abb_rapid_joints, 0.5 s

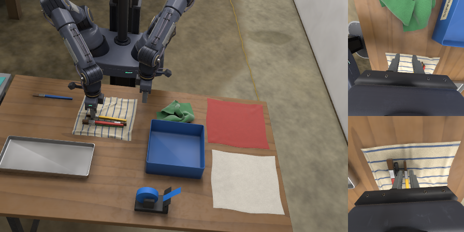R joints -11 50 12 86 -34 57 -48, 512 -58 31, 0 0 -100, -100 1 0, 18. L joints -13 28 -1 100 -23 58 -65, 457 158 111, 0 0 -100, 100 0 0, 34. Torso joints 415. Base. Camera 1624 181 1248, -68 7 -73, -3 99 12
T_ROB_R: MoveAbsJ [-10.6,50.0,12.3,86.2,-34.5,56.8,-47.9], vmax, fine, tool0;
T_ROB_R: g_MoveTo 18.2;
T_ROB_L: MoveAbsJ [-12.6,27.8,-0.7,100.2,-22.8,58.3,-65.0], vmax, fine, tool0;
T_ROB_L: g_MoveTo 33.9;
Set_torso [415.4];
Set_base [0.0,0.0,0.0];

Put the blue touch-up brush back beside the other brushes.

T_ROB_R: MoveAbsJ [-8.2,44.2,12.9,90.1,-33.5,58.1,-50.3], vmax, fine, tool0;
T_ROB_R: g_MoveTo 24.2;
T_ROB_L: g_MoveTo 34.4;
Set_base [-0.1,0.1,0.0];
